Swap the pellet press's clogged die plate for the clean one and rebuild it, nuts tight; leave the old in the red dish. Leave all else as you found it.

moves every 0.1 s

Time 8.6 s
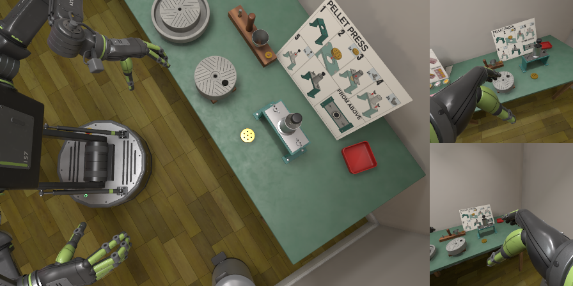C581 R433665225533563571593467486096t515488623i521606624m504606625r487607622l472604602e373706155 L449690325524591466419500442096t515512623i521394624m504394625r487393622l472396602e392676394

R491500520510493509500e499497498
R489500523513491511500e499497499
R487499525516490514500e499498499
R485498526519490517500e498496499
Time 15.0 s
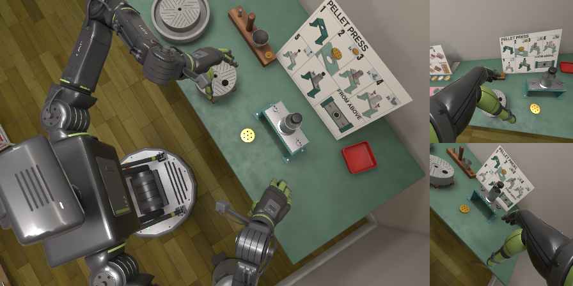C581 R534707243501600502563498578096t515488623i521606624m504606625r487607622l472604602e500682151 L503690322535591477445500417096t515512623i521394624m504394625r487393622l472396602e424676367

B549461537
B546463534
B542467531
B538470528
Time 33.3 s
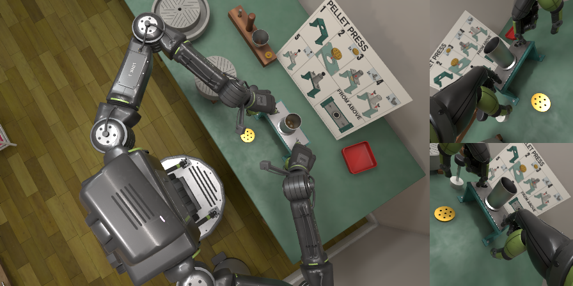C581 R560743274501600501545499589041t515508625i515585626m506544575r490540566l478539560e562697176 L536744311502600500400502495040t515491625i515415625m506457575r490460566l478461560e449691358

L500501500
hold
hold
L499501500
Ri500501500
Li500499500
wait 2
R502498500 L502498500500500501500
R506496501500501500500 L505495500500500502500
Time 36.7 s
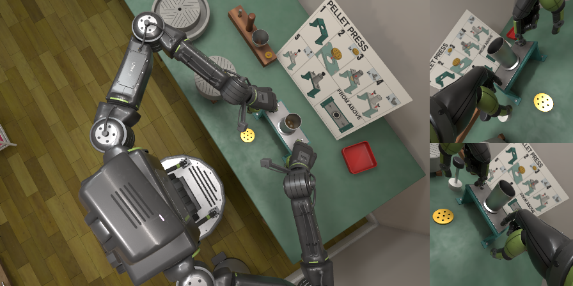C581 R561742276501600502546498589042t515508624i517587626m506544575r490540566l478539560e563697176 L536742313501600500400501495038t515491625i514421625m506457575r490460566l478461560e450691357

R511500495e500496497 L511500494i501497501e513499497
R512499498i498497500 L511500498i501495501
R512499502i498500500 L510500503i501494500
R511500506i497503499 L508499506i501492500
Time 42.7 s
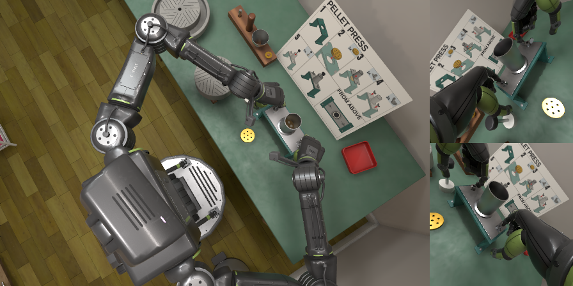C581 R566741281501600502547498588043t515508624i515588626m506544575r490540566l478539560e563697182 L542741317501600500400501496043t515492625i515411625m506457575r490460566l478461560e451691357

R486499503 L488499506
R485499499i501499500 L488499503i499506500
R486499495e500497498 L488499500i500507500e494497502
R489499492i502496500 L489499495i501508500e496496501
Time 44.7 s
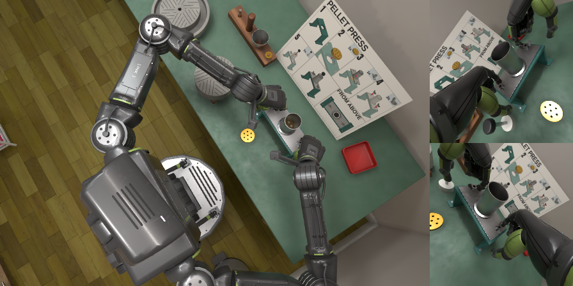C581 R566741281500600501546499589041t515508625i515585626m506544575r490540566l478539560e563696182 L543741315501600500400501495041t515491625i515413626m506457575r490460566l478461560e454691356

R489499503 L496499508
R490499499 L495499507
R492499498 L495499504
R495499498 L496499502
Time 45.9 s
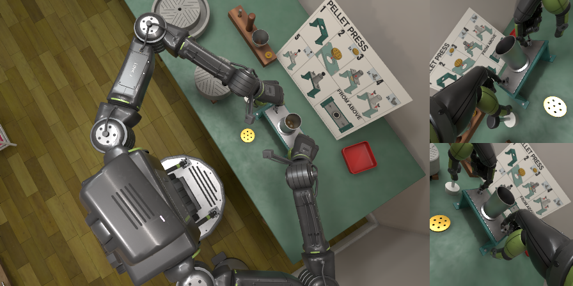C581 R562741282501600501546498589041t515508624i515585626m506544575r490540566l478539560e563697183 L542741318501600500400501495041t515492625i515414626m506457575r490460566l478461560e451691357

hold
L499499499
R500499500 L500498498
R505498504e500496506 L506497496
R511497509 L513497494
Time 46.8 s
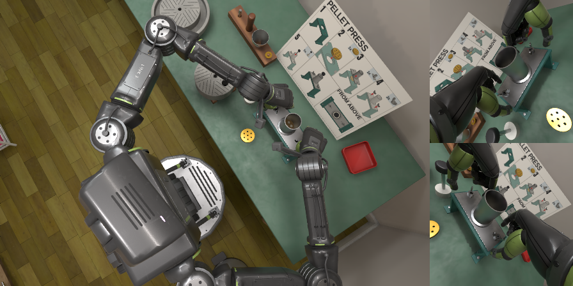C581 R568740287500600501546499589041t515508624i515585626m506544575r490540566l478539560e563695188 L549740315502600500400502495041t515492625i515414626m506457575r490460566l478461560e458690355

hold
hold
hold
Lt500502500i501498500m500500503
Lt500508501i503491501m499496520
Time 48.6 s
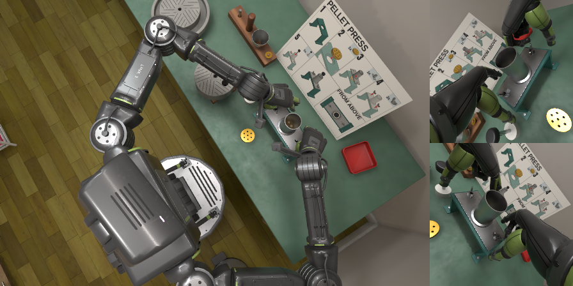C581 R568740287501600502546498589067t515495625i519599626m505556611r490540566l478539560e563695188 L549740315502600500400502495096t515512623i524394624m506393625r490460566l478461560e458690355

Rt500489498i506509498m501558525
Rm501533506
Rm501514499
hold
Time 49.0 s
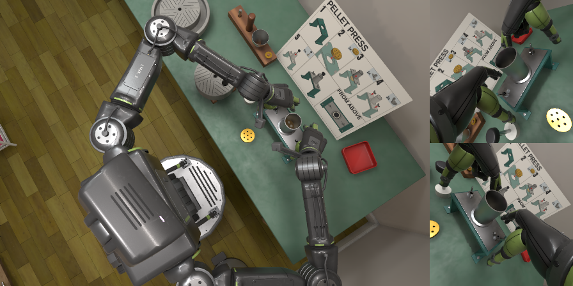C581 R568740287501600502546498589096t515488623i524605625m506604625r490540566l478539560e563695188 L549740315502600500400502495096t515512623i524394624m506393625r490460566l478461560e458690355

Rm500504500
hold
R499500500t500513501i500491500m500490500 Lt500486502i500508501m500509500
R499501500t500517501i500488500m500488500 L499501499t500482502i500512501m500512500
R499502499t500515501i500488500m500488500 L499502500t500484501i500513500m500512500
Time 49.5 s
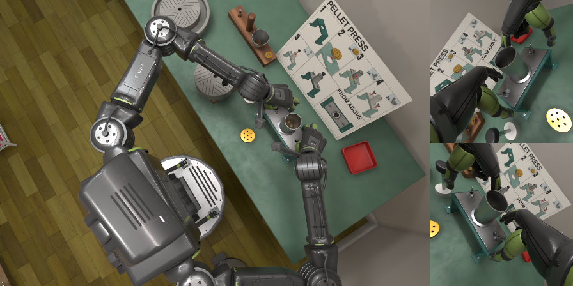C581 R568740287501600502546498589083t515499624i524596625m506598625r490540566l478539560e563696188 L549740315502600500400502495084t515501625i524402626m506401625r490460566l478461560e458690355

R500502499t500513500i500488500m500488500 L499502500t500489500i500511500m500512500
R500502499t500514500i500486500m500488500 L500502500t500488500i500512500m500512500
R499501499t500513500i500488500m500488500 Lt500486500i500513500m500512500
R499501499t500511500i500488500m500488500 L499501499t500488500i500512500m500512500
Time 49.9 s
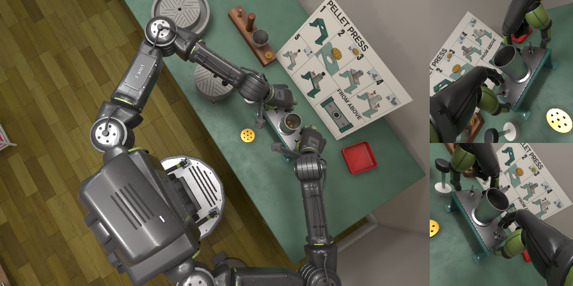C581 R568742287501600502546498589051t515515624i524580625m506583625r490540566l478539560e563696188 L549742315502600500400502495053t515485625i524418625m506416625r490460566l478461560e458691355

R499501499t500509500i500488500m500488500 L499501499t500491500i500512500m500512500
Rt500508500i500493500m500488500 L499501499t500493500i500511500m500512500
R499500500t500502500i500495500m500495500 Lt500498500i500505500m500505500
Rt500503500m500496500 Lt500497500i500504500m500505500
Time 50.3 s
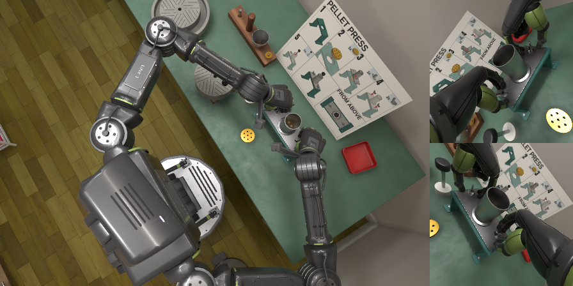C581 R568742287501600502546498589030t515525625i524569625m506570625r490540566l478539560e563697188 L549742315502600500400502495030t515476625i524431625m506430625r490460566l478461560e458691355

Rt500504499i499497500m500498499 Lt500494498i499503499m500503499r500500499
Rt500501500i500499500m500499500 Lt500499500i500501500m500501500r500500499
Rt500503499i500498499m500498499 Lt500497499i500502499m500502499
Rt500503500i500495500m500496500 Lt500498501i500503501m501504501r500500501
Ri500496500 Lt500497500
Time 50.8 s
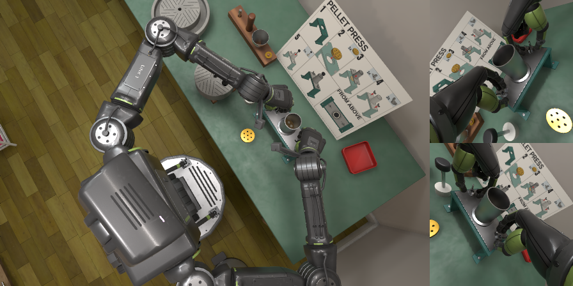C581 R568742287501600502546498589023t515528624i524565625m506567625r490540566l478539560e563697188 L549742315502600500400502495022t515472624i524434625m506434625r490460566l478461559e458691355

Rt500503501i500497501m500497501 Lt500497500i500503500m500504500
Rt500503500i500496500m500496500 Lt500496500i500506500m500506500
Rt500504500i500495500m500496500 Lt500496500i500506500m500506500
Rt500505500i500494500m500495500 Lt500496500i500505500m500505500
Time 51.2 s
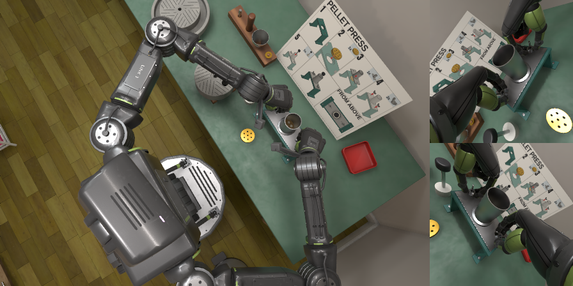C581 R568742287501600502546498589015t515531624i524560625m506562625r490540566l478539560e563697188 L549742315502600500400502495012t515468624i524440626m507440626r490460566l478461559e458691355

Rt499500500i500495500m500496500 Lt500501500i500506500m500501500
Rt500499500i500494500m500495500 Lt500498499i500502499m500503499r500500499
Ri500499499m500495500 Lt500493498i499503498m500505498r500500498l501500499
R499499499t501507498i499498499m500500499 Lt501490497i499503498m499506497r500500497l501500497
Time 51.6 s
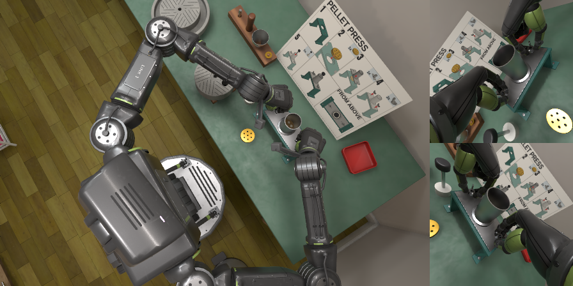C581 R568742287501600502546498589011t515530625i524556626m506557626r490540566l478539560e563697188 L549742315502600500400502495010t515468624i524442625m507441626r490460566l479461559e458691355

Rt501513497i499497499m500499499r500500498l501500498 Lt501491498m499504498r500500497
Rt501513497i499496499r500500497 Lt501492498r500500497l501500497
Rt500510497i499495498m500497498r500500497l501500497 Lt500493498m500504498r500500497
Rt500509498m500496498r500500497 L499499500i499504499r500500497l500500498
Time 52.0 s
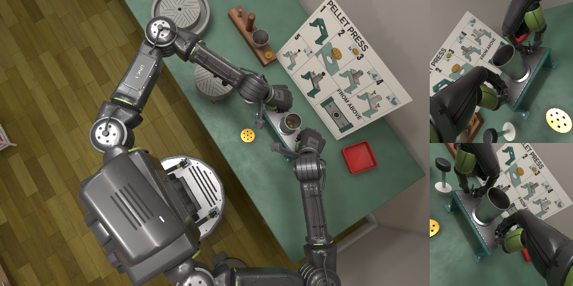C581 R568742287501600502546498589009t515533624i524557626m506559625r490540563l479539557e563697188 L549742315502600500400502495009t516466624i524442625m506441626r490460562l479461556e458691355

Rr500500497l500500498 Lr500500497l500500498
Rr500500497l500500498
Rt501510497r500500497l500500498 Lr500499498l500499498
Rl500501498
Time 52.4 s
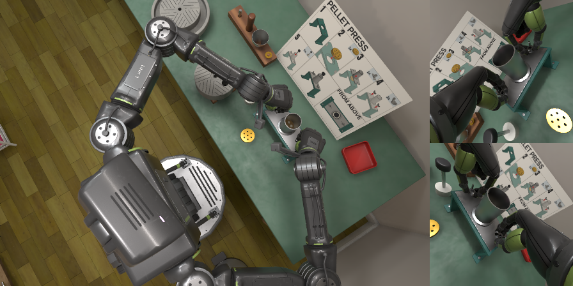C581 R568742287501600502546498589009t515533625i524556625m506558625r490540560l479539555e563697188 L549742315502600500400502495009t515466624i524442625m506441625r490460559l479461554e458691355

R500499500500498499500i499495498r500501497l500501498 L499499500500499500500
R500498500500494499500m500496498l500501498 L499498500500494500500r500499499l500499499
R500498499500490500500t501512496m500495498l500501498 L499498499500490500500
R500498499500486500500i499494498r499501499 L499498499500487500500
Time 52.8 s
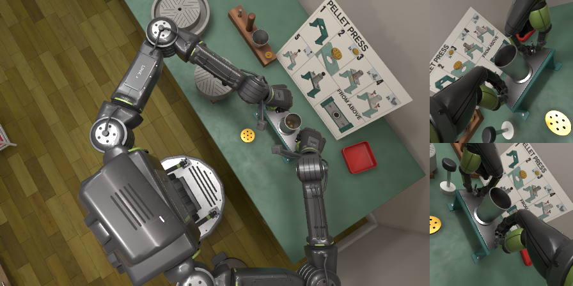C581 R568742287501600501538498592009t516533624i524556625m507558625r491541557l478541552e563697187 L549742315502600500401502487009t516466624i524442626m506441625r490459558l478459552e459691354

R500498500500484500500l500501499 L499497499500488500500r499499499
R499498500500484500500i498494498r499502499 L499494499500492500500
R499497500500486500500t500512497 L498490499
R499495500500491500500 L496485499
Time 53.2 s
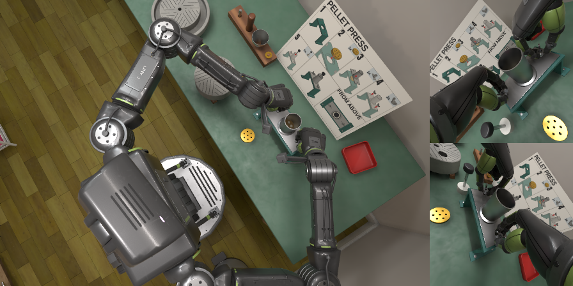C581 R568742287501600501517499599009t516533624i524556625m507558625r490542556l478542551e563697186 L549740315502600500403502475009t515466624i524442625m506441625r490458557l478459552e461690353

R498492499500496500500 L491484498500501500500
R497486498 L477490494500503500500
R493484495501502500500 L463496491500505500500e475497510
R483488489501506500500 L453499490500507500500e466496512
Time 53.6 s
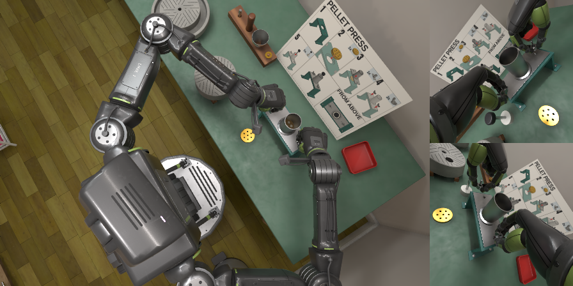C581 R568738287501600501513499599009t515534625i524556625m507558625r490543556l478542551e563695185 L542736314502600500403502478009t515466624i524443625m506441625r490458557l478459552e454688356

R473494482500509500500e499495485 L449500489500508500500t499492497i499504498m500505498r500499499l500500499
R464499475499512500500e499494480 L447501488500508500500t500490497i499505498m500506498
R460500472500515500500 L450502488500507500500
R460505471500515501500 L458508491500506501500
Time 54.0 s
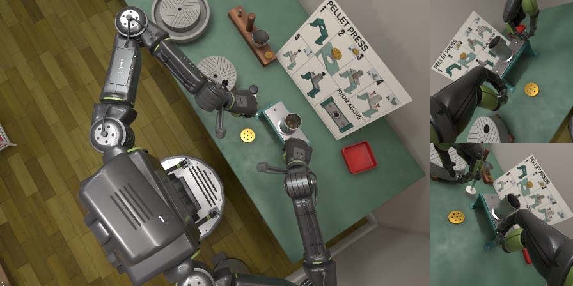C581 R555736278501600501529498596009t515534625i524556625m507558625r490543556l478542551e563693177 L520737309503600501401503489009t515466624i523443625m506441626r490457556l478459551e437688360

R465506475500513500500 L470512494500505501500
R475516482499509500500 L483524497500503501500i499504499
R485526489499505501500 L492533498500502501500t500493499i500502500m500505498
R492538494500503501500 L495536498
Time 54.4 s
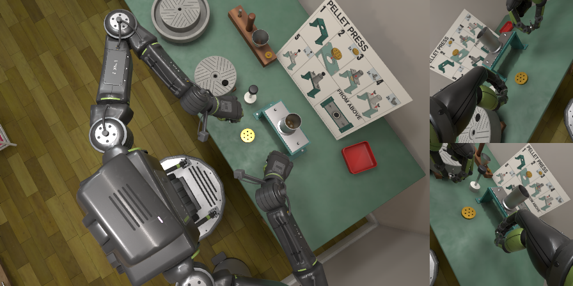C581 R541743268501600501545498589008t515534625i524556625m507558625r490543556l478542551e562698174 L508747307502600501400502495009t515466624i523443625m507441626r490457556l478459551e429694361

R497547497500501500500i499495498m499494497e496524499 L495537498
R498550498 L496541498t501493498
R499546498 L498542499
R499536499 L499535499e503516497
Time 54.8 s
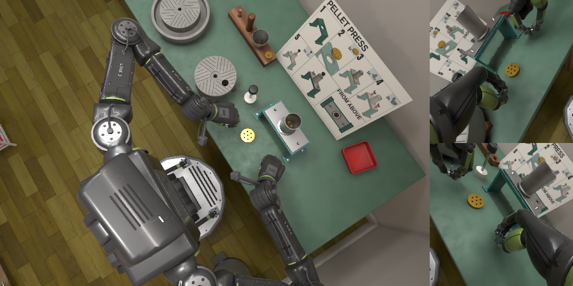C581 R541762267501600501546499589008t515534625i524556625m506558625r490543556l478542551e560709174 L507762306502600500400502495009t515467625i524443626m507441626r490457556l478459551e429703360

R499523499 L499524499t500491497i499503498
R499511499 L499511499
Lt500493498i499502499
hold
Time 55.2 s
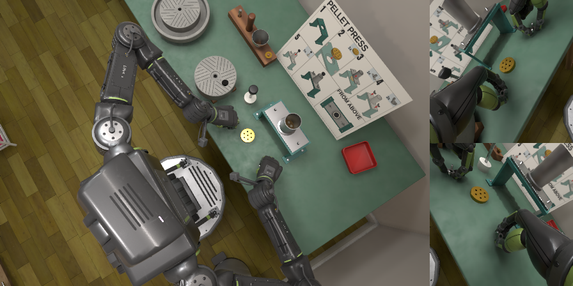C581 R541771267501600501546498589008t515534625i524555625m506558625r490543556l478542551e559713174 L507771306502600500400502495009t515466624i524443625m507441626r490457556l478459551e430706359

R500498499 L499499500
hold
R500499499
R500500500 L500500499
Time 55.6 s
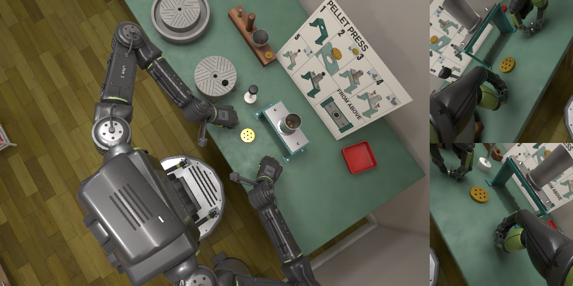C581 R541771267501600502546498589008t515534625i524555625m506558625r490543556l478542551e559713174 L507771306502600500400502495009t515466624i523443625m507441626r490457556l478459551e429706359

hold
R499500499 L499500499
R499501499 L499501499
Rt500511496i499496499
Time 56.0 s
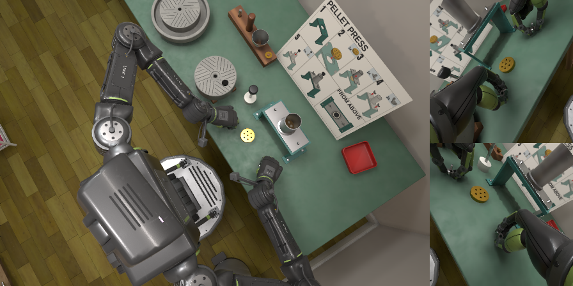C581 R541772267501600502546498589008t515534625i524555625m506558625r490543556l478542551e559713174 L507772306502600500400502495009t515466624i523443625m507441626r490457556l478459551e429706359

Lt501492497i500503499m499506497
Lt501491497
Lt502490497i499504499m499507497
hold
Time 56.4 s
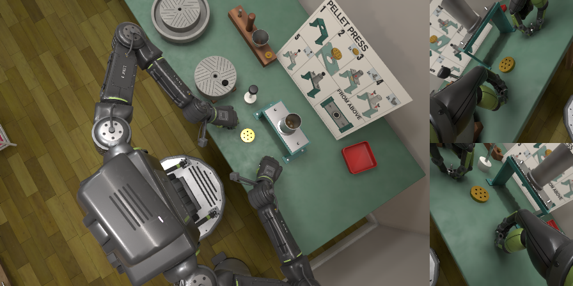C581 R541772267501600502546498589008t515534624i524556625m506559625r490543556l478542551e559713174 L507772306502600500400502495009t515466624i524443625m506441625r490457556l478459551e430706359

hold
hold
R500500499
hold
R499501499
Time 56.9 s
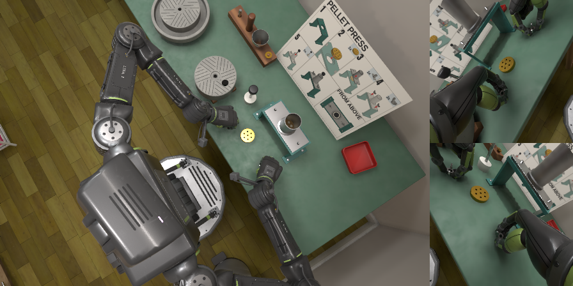C581 R541772267501600502546498589008t515534624i524556625m506559625r490543556l478542551e559713174 L507772306502600500400502495008t515466624i523443625m506442625r490457556l478459551e430706359

hold
hold
hold
R500500499t500507498i499497499m500495498 L500499499t500493498i500502499m500504498
R500499499t500502500i500499500m500499500 Lt500498500i500501500m500501500
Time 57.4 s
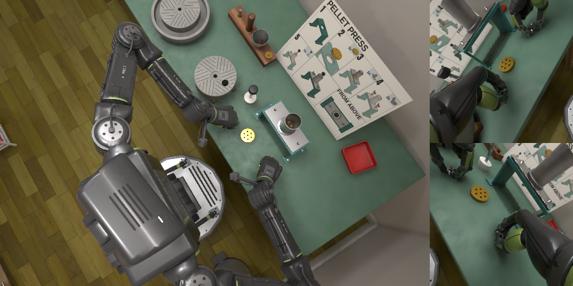C581 R541772267501600502546498589008t515534624i524556626m506559625r490543556l478542551e559713174 L507772306502600500400502495009t515466624i524443625m506441626r490457556l478459551e430706359

Rt500498500i500502500m500502500 Lt500502500i500498500m500498500
Rt500497500i500504500m500504500 Lt500504500i500496500m500497500
Rt500493500i500509500m500506500r500500501l500500501 L499499500t500507500i500491500m500492500r500500501l500500501
Rt500485500i500516500m500513500r500500503l501498503 Lt500514500i500486500m500487499r500501502l500500503
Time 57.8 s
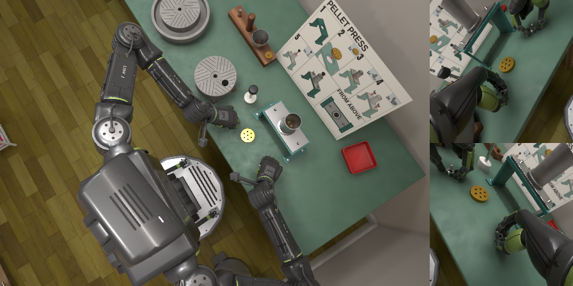C581 R541772267501600502546498589019t515530624i524563626m506564625r490543557l478542552e559713174 L507772306502600500400502495020t515471624i524436625m506435626r490457557l478459551e430706359

Rt500484500i500512500m500510500r500499503l501497504 Lt500515500i500489500m500490499r500502506l500501503
Rt500487500m500506500r500498506l500499504 Lt500513500m500495500r500501504l501502505
Rt500492500r500499504l500499503 Lt500504500l501501503
R499495499r500500504 L499492499t500496500r500500502l500500503
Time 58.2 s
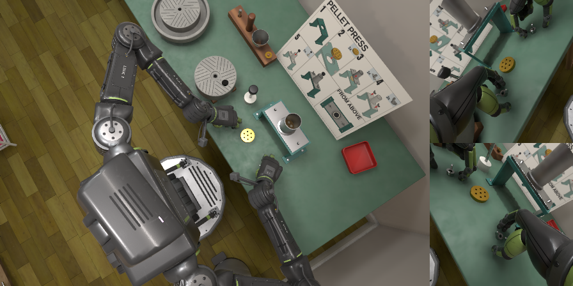C581 R541772267501600501546498589043t515514624i524573626m506573625r490541562l478539556e559713174 L507772306502600500400502495042t515484624i524428625m506428626r490459561l478460556e429706359

R499488500t500499500r500500502l501500502 L500480499l500500502
R500480499500501500500t500505500r500500502l501500502 L502469499498497499500r500500502
R501475498500502500500t500507500r500500502 L504462498495493497500r500500502l501500501
R504474496500504500500t500506500l500500502 L507463498493489495500r500500502l501500501
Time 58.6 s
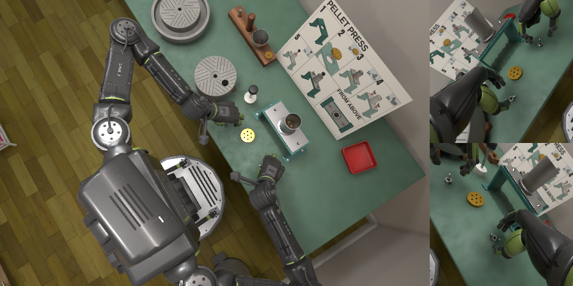C581 R541763267501600502548498588039t515518624i524573626m506573625r490541565l479539558e560710173 L509758306505600496401505488037t515479624i524428625m506428626r490459564l478460558e428701360

R508476494500508500500t500504500r500499501 L509470498492487494500l501500501
R510479493500511500500 L511475499491487494500r500501501
R511483492500512500500 L512477500491487494500r500501501l500501501e505494500
R511486491500512499500e502490497 L513477500491486494500
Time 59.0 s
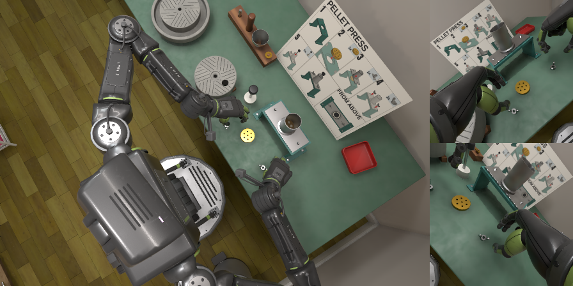C581 R545756264501600501560498580037t515521624i524573626m506573625r490540566l478539560e560706172 L513748306515598486405510470037t515479624i524428625m506428626r490460565l479461559e429699360

R511487490500512500500e501491497 L513477500491486494500
R512486491500512500500 L513477499492487494500
R511486491500512500500 L512477499492487494500
R511486491500512500500 L511478499491487494500
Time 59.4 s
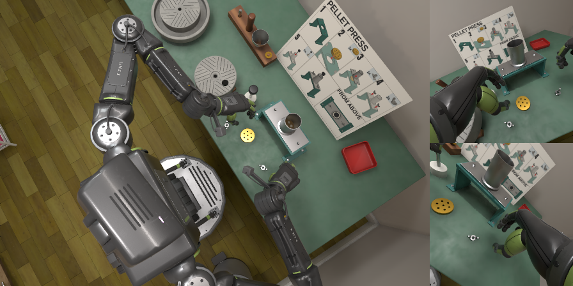C581 R551749260501600501575498566037t515521624i524573626m506573625r490540566l478539560e561703171 L520737306529593477416513447037t515479624i524428625m506428626r490460566l478461560e433698360

R511486491500512499500 L511479497491487494500
R511486491500512499500 L511479497491486494500
R511487491500512500500 L510480496492486494500
R512486491500512500500 L510482496492487494500
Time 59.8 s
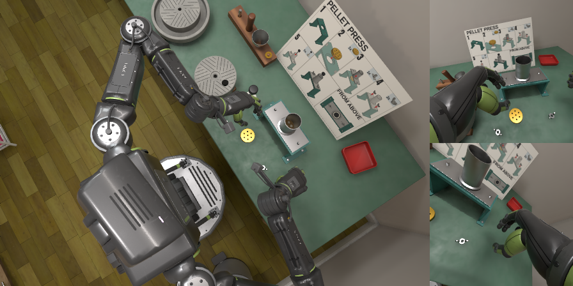C581 R557744256502600501586498551037t515521624i524573626m506573625r490540566l478539560e561700170 L526728304542586472430511429037t515479624i524428625m506428626r490460566l478461560e439698359

R511486491500512500500 L510485495492487494500
R511486491500512500500 L514488496492487494500
R511486492500512500500 L522490499492488494500e524503493
R511487492499512500500 L529492501492487495500e527501493
